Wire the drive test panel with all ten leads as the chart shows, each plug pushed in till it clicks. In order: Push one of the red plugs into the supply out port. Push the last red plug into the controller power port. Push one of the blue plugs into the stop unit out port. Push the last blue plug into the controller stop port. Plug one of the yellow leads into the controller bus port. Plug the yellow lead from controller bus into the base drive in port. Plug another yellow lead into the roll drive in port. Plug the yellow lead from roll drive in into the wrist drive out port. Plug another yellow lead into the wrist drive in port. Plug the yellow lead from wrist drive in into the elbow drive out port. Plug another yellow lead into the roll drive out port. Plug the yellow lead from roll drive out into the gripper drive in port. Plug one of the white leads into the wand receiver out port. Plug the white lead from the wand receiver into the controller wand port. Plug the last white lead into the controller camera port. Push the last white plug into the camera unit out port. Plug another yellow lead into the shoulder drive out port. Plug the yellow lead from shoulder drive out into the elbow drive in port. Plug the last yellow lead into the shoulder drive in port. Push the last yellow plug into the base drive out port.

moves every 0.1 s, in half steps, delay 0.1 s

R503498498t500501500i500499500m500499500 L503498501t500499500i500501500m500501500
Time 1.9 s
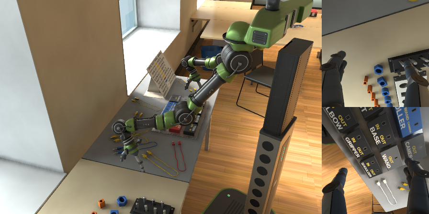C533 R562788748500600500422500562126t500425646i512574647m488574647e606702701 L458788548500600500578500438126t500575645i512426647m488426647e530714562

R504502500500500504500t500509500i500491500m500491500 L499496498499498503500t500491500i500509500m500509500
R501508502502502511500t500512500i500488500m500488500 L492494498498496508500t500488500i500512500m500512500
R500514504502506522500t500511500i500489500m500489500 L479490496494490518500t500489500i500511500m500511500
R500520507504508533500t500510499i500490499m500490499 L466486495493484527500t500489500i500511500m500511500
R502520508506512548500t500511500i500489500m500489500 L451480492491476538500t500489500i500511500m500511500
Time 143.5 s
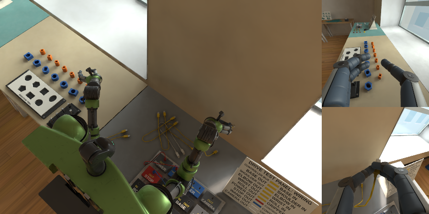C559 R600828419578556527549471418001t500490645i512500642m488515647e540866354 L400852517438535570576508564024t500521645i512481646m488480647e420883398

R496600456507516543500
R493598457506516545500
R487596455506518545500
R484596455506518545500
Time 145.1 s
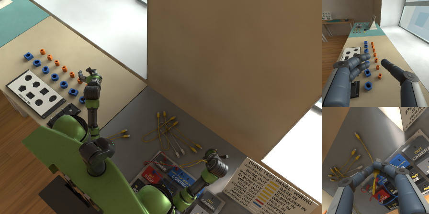C559 R583883392502598519513518402002t500489645i512502643m488514646e527882323 L400852517438535570576508564024t500521645i512481646m488480647e420883398

R444540461508524552500
R443536463508524552500
R443532466508524552500
R445532467506522551500
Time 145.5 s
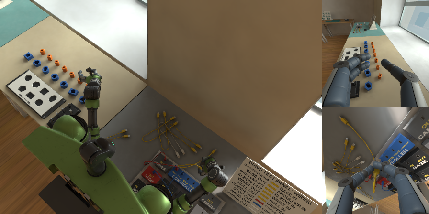C559 R573890386478595524494523403002t500489645i512502643m488514646e521884316 L400852517438535570576508564024t500521645i512481646m488480647e420883398

R452538473506518545500
R463550479505516536500
R474568488503510525500
R483586492502508517500t500510496m500486494
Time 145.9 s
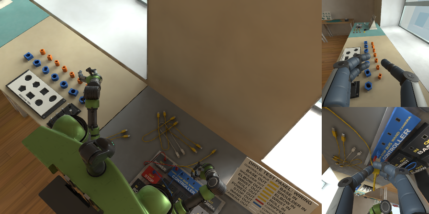C559 R565896382458586530477522405002t500489645i512502643m488514646e514885311 L400852517438535570576508564024t500521645i512481646m488480647e420883398

R491594495
R494592495
R495574494t500511495i500498500m500484494
R495554494
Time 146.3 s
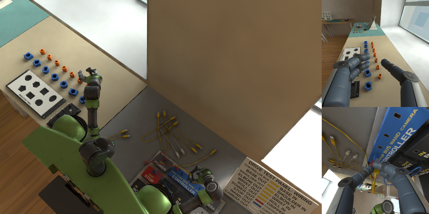C559 R563909381453582532473521406002t500489645i512502643m488514646e509885309 L400852517438535570576508564024t500521645i512481646m488480647e420883398

R496532495t500510496i500499500m500486495
Rt500509496m500485494
Ri500501500
hold
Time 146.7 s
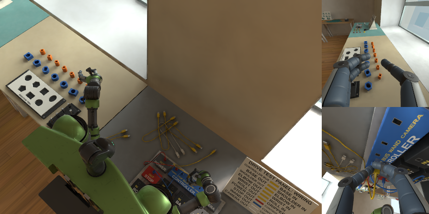C559 R563916381453582533473521406001t500489645i512501643m488515647e507885308 L400852517438535570576508564024t500521645i512481646m488480647e420883398

hold
hold
hold
R500498500
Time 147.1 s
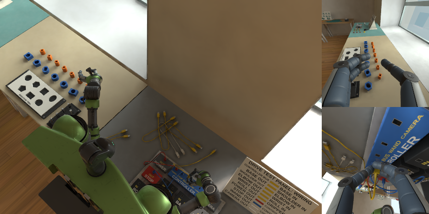C559 R563917381453582532473521406002t500489645i512502643m488515647e507885308 L400852517438535570576508564024t500521645i512481646m488480647e420883398

hold
hold
hold
hold
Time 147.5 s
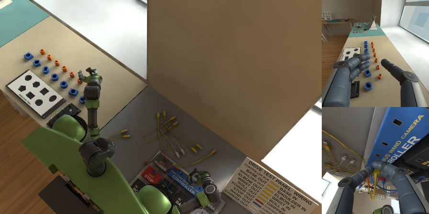C559 R563916381453582532473521406002t500489645i512502643m488515647e508885308 L400852517438535570576508564024t500521645i512481646m488480647e420883398

R503504500498498503500
R507508501495496506500
R512512501491496508500
R513512500491496508500
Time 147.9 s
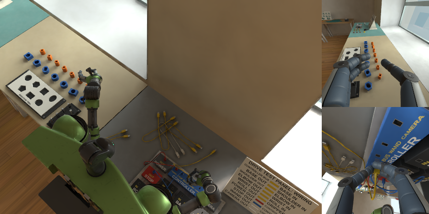C559 R563917381452582531473520406002t500489645i512502643m488515647e509885308 L400852517438535570576508564024t500521645i512481646m488480647e420883398

R507512501
R500510500
R493508502
R489506501
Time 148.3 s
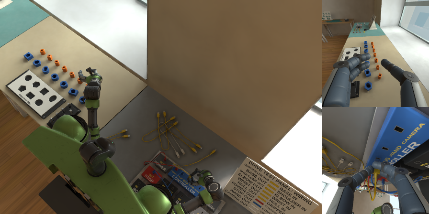C559 R564919382448581527474515405002t500489645i512502643m488515647e512885310 L400852517438535570576508564024t500521645i512481646m488480647e420883398

R489506501
R492506501
hold
R498504499
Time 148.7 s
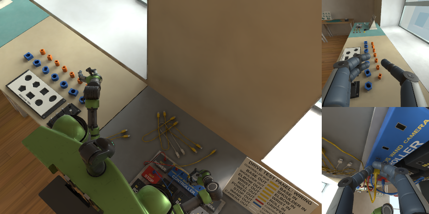C559 R563920382448581527474515405002t500489645i512502643m488515647e511885310 L400852517438535570576508564024t500521645i512481646m488480647e420883398

hold
R501504498
Rt500512495i500498499m500483493
Rt500515493i500496498m500481492
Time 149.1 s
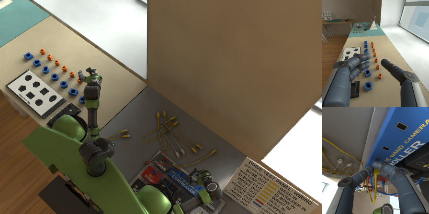C559 R563921382448581527474515405002t500489645i512502643m488514646e511885310 L400852517438535570576508564024t500521645i512481646m488480647e420883398

Rt500517492i500494497m500479491
R500502497t500519490i500493496m500477489
Rt500521489i500492496m500475488
Rt500522488i500492496m500474487
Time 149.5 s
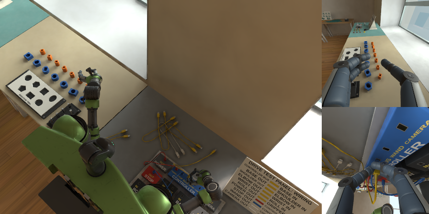C559 R563921382448581527474515405000t500490644i512499641m488514646e511885310 L400852517438535570576508564024t500521645i512481646m488480647e420883398

Rm500473487
R498508499500498500500
R498516499500496500500
R498522499500494500500
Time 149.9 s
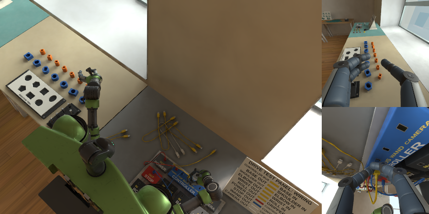C559 R563921382448581527474516405000t500491644i512497641m488515646e511885310 L400852517438535570576508564024t500521645i512481646m488480647e420883398

R498524499499492502500
R497526500t500523486m500475489
R499520502499494502500
R497514500
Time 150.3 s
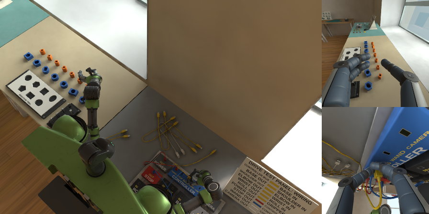C559 R563923382447581525478515404000t500493642i512497641m488516647e513885311 L400852517438535570576508564024t500521645i512481646m488480647e420883398

Rt500520489m500473488
R496514499
R496516499
hold
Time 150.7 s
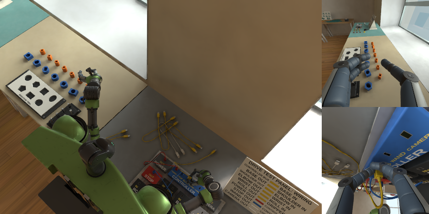C559 R564924382446581525479515403000t500493642i512497641m488516647e514885311 L400852517438535570576508564024t500521645i512481646m488480647e420883398

Rt500521488m500474489
hold
hold
hold
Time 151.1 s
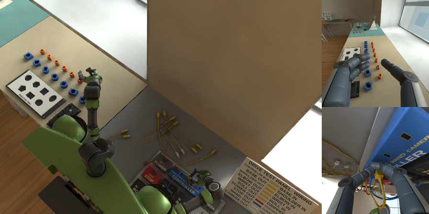C559 R564924382446581525479515403000t500493642i512498641m488517647e514885311 L400852517438535570576508564024t500521645i512481646m488480647e421883398

hold
R494516498505496504500
R497518498508492509500
R497518498512488507500
R494516498513488500500
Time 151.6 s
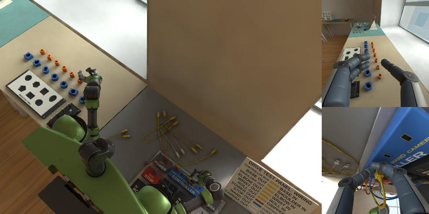C559 R564924382444579525480517403000t500494642i512498641m488517647e515885311 L400852517438535570576508564024t500521645i512481646m488480647e420883398

R488514499507496491500
R486508499501504483500
R483510502489514481500
R483514502482520484500
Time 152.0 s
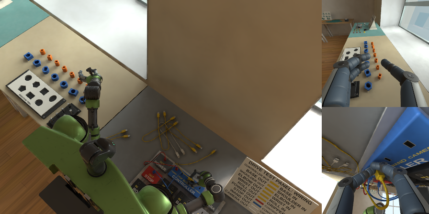C559 R564925382445579527484522404000t500494641i512498641m488517647e515885311 L400852517438535570576508564024t500521645i512481646m488480647e420883398

R486518505479522494500
R489520504482520504500
R495520504490512513500
R499520502498502519500
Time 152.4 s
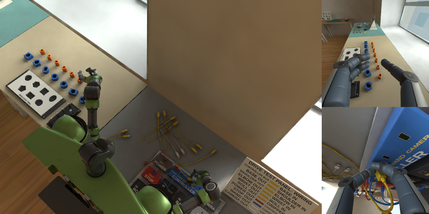C559 R563926382452584525475514404000t500494641i512497640m488517648e511885309 L400852517438535570576508564024t500521645i512481646m488480647e420883398

R501520498508494519500
R500520497513490513500
R497518498512490501500
R494516501505494494500
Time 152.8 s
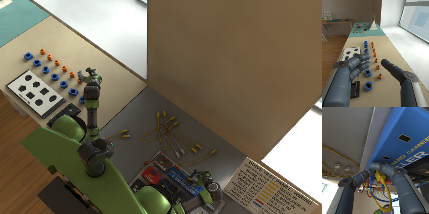C559 R564926382445579526475514404000t500494641i512497639m488518648e514885311 L399852517438535570576507564024t500521645i512481646m488480647e420883398

hold
R494516501
R494516501498500499500
hold
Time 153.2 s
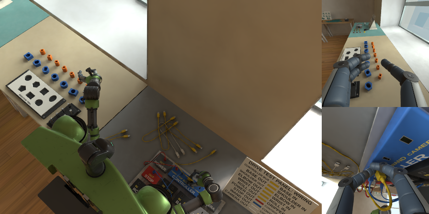C559 R564926382447580527477517404000t500494641i512497639m488518648e513885311 L400852517438535570576508564024t500521645i512481646m488480647e420883398

hold
hold
R497518500504496505500
R498520499510490513500
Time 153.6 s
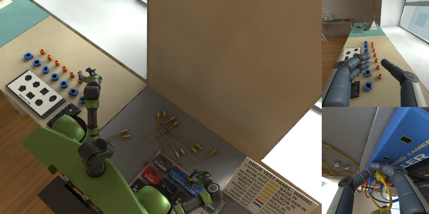C559 R564926382447581527477517404000t500494641i512497639m488518648e513885310 L400852517438535570576508564024t500521645i512481646m488480647e420883398

R500520497516484515500
R498518496521482506500
R495518496515488494500
R490516500505500481500
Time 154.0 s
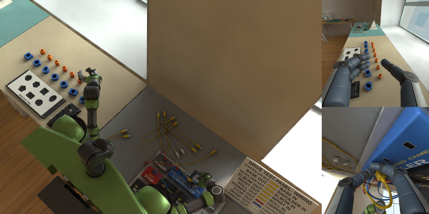C559 R564926382442576529484524404000t500494641i512496638m488517648e516885312 L400852517438535570576507564024t500521645i512481646m488480647e420883398

R486514502490514477500
R485514503480524477500
R488516506473530486500
R491520505473532499500
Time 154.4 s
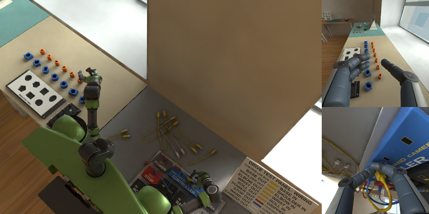C559 R563926382453583529480522404000t500494641i512497640m488517647e511885309 L400852517438535570576508564024t500521645i512481646m488480647e420883398

R494522505480526512500
R500524503493512525500
R503524500506498528500
R502524497517486524500
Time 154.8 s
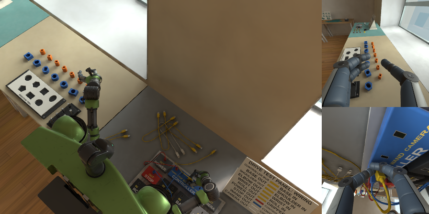C559 R564926382451583527468512406000t500494641i512496639m488518648e509885309 L399852517438535570576507564024t500521645i512481646m488480647e421883398

R500520497518484509500
R496518499511488496500
R494516501504494488500
hold
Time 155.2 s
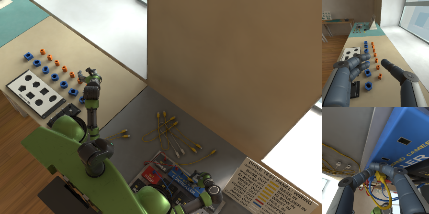C559 R564926382445578530474518405000t500494641i512496638m488518648e513885310 L399852517438535570576507564024t500521645i512481646m488480647e420883398

hold
hold
hold
R500496500500500500500
R497492500
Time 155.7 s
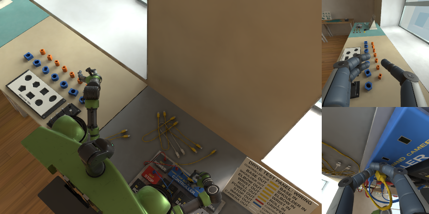C559 R564926382448580530475519405000t500494641i512496639m488518648e512885310 L400852517438535570576507564024t500521645i512481646m488480647e420883398

R497488500
R497486500
R497484498t500514493i500497499m500476490
R497484498t500509497i500502501m500481493
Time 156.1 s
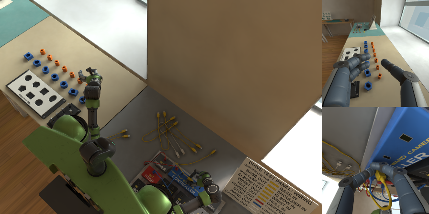C559 R564925382448580530475519405000t500495641i512498641m488518648e511885309 L400852517438535570576508564024t500521645i512481646m488480647e420883398

R498484499t500506498i500504502m500484494
R500484500
R500486500
R501486498
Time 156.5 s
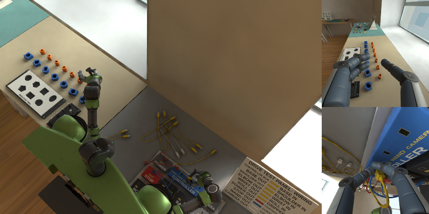C559 R563922382448580530475519405000t500493643i512500642m488518648e511885309 L400852517438535570576508564024t500521645i512481646m488480647e420883398

R500486497
R500484497
R500484497
R500486500499500502500
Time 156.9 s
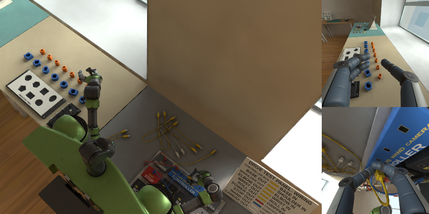C559 R563920382448580530475519405000t500493643i512500642m488518648e511885310 L400852517438535570576508564024t500521645i512481646m488480647e420883398

R500486500
R500486500
R500488497
R500490497
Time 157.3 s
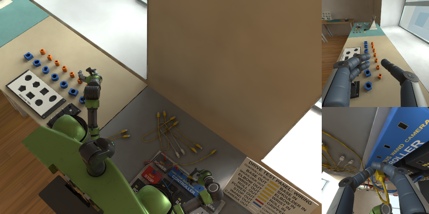C559 R563918382448580529475519405000t500493643i512500642m488518648e512885310 L400852517438535570576508564024t500521645i512481646m488480647e420883398

hold
hold
hold
hold
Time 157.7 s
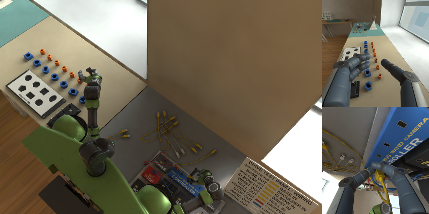C559 R564917382448580529475518405000t500493643i512500642m488518648e512885310 L400852517438535570576508564024t500521645i512481646m488480647e420883398

R498492499
R498482499
R498464499
R500448497
R499428502500498497500
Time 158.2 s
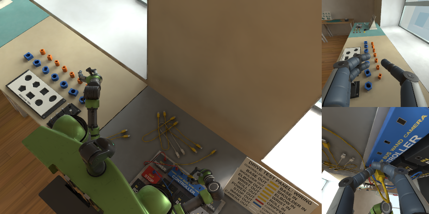C559 R563914382448580529475518405000t500493643i512500642m488518648e512885310 L400852517438535570576508564024t500521645i512481646m488480647e420883398

R500418510498494493500t500508496
R500420526494488488500
R502436542490480480500t500510495i500501501
R501462564485470471500t500508496i500502501
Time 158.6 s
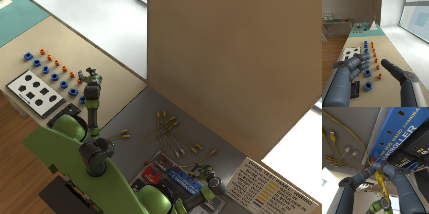C559 R564902384450583526479518404000t500494642i512500642m488518648e515885312 L400852517438535570576508564024t500521645i512481646m488480647e420883398

R501486580482464461500
R500502591482458455500
R499512596483456451500t500509496i500500501
R498514597487456449500t500512494i500498500m500481493
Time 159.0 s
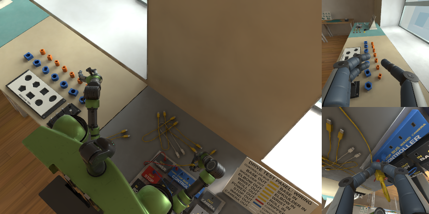C559 R564900396465593509501510401000t500494642i512500642m488518648e523883320 L400852517438535570576508564024t500521645i512481646m488480647e420883398

R498516597489456446500t500515492i500496499m500479492
R496518596495456445500t500517491i500495498m500477491
R496518596497456445500t500519489i500493496m500475489
R495520595500456444500t500520487i500492495m500472488
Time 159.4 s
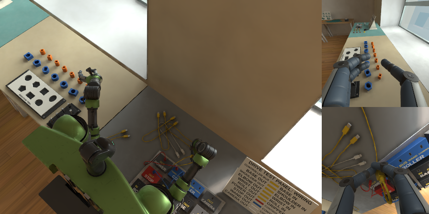C559 R565903412492600497527500404000t500495642i512499642m488518648e526880331 L400852517438535570576508564024t500521645i512481646m488480647e420883398

R496520593502456446500
R496520593505456445500i500492496
R496520590509456446500t500519489m500471487
R496522590512456446500
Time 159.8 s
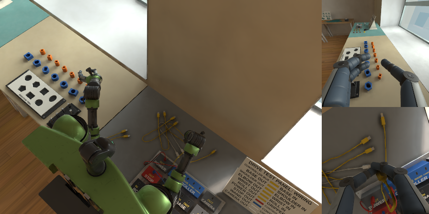C559 R565907427522598499548489413000t500496641i512498641m488519649e524878338 L400852517438535570576508564024t500521645i512481646m488480647e420883398

R495522588516456447500
R497524589518456448500
R496524586522456449500
R499526586524456450500
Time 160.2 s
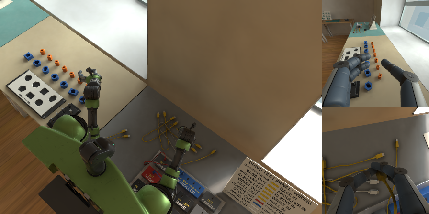C559 R565910442547587515562479425000t500496641i512499641m488519649e520878341 L400852517438535570576508564024t500521645i512481646m488480647e420883398

R499526583527456452500
R501532577527460455500
R502540570528462461500
R501556557525470468500
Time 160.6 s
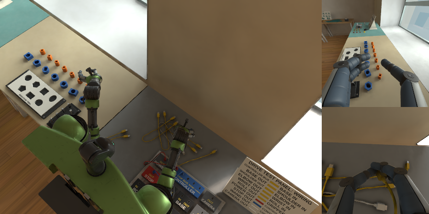C559 R565914456561569538572470437000t500496641i512499641m488519649e517878341 L400852517438535570576508564024t500521645i512481646m488480647e420883398

R501572541520476478500
R502584524514486485500
R501586511
R502574501
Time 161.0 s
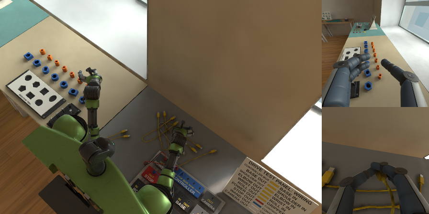C559 R565925463564557552575467443000t500496641i512499641m488519649e517878342 L400852517438535570576508564024t500521645i512481646m488480647e420883398

R501554498503498500500t500514492i500494497m500477491
R501532496t500505498i500498499m500492498
Rt500499500i500501500m500501500
Rt500498500i500502500m500502500
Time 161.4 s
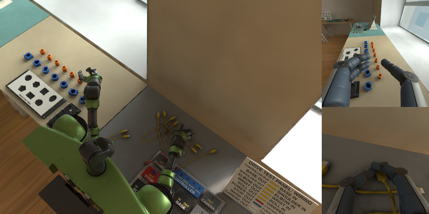C559 R565934464564556553576467444000t500495642i512499641m488520649e518877343 L400852517438535570576508564024t500521645i512481646m488480647e420883398

Rt500497499i500503500m500503499
Rt500497499i500505500m500503499
Rt500491502i500514504m500503498
Rt500489503i500516505m500501498
